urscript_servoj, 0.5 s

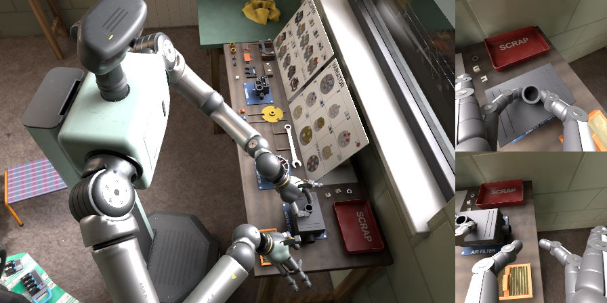R joints 42 55 -71 122 -28 -56 -173, 555 -163 128, 69 15 -71, 20 -98 -1, 27, tips 0 -24 145, 23 99 132, 0 21 146, -23 99 132. L joints 22 22 -48 105 -13 -64 141, 596 12 99, 66 -22 -72, -31 -95 0, 22, tips 0 21 144, 23 -95 135, 0 -19 146, -23 -95 135. Torso joints 791. Base. Camera 386 -576 1231, -7 57 -82, 99 12 0
servoj([0.7414, 0.9533, -1.2325, 2.1213, -0.4940, -0.9844, -3.0194]) # right
rq_move(200) # right
set_thumb([0.000, -0.024, 0.145]) # right
set_index([0.023, 0.099, 0.132]) # right
set_middle([0.000, 0.021, 0.146]) # right
set_ring([-0.023, 0.099, 0.132]) # right
servoj([0.3855, 0.3765, -0.8406, 1.8250, -0.2297, -1.1253, 2.4565]) # left
rq_move(211) # left
set_thumb([0.000, 0.021, 0.144]) # left
set_index([0.023, -0.095, 0.135]) # left
set_middle([0.000, -0.019, 0.146]) # left
set_ring([-0.023, -0.095, 0.135]) # left
set_torso([0.791])
set_base([0.000, 0.000, 0.0000])

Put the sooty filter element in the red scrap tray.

servoj([0.7418, 0.9531, -1.2335, 2.1204, -0.4930, -0.9841, -3.0200]) # right
rq_move(199) # right
set_index([0.023, 0.103, 0.128]) # right
set_middle([0.000, 0.022, 0.147]) # right
set_ring([-0.023, 0.103, 0.128]) # right
servoj([0.3200, 0.2890, -0.6294, 1.9312, -0.4358, -1.2498, 2.4487]) # left
rq_move(240) # left
set_thumb([0.000, -0.017, 0.122]) # left
set_index([0.023, -0.089, 0.140]) # left
set_middle([0.000, 0.032, 0.107]) # left
set_ring([-0.023, -0.089, 0.140]) # left
set_base([0.000, 0.000, 0.0003])
